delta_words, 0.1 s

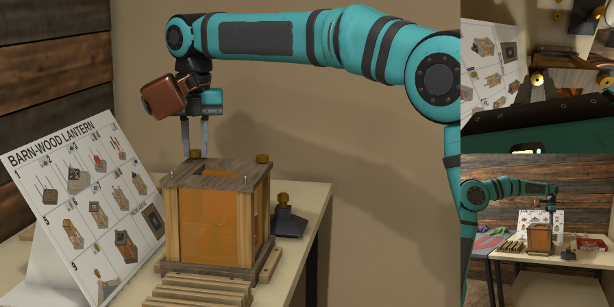R -74 311 1270, 0 100 1, 100 0 2, 23. Camera 518, 0 24 97, 100 2 0

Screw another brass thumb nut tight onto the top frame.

R right 1 down 1 cw 35 close 10
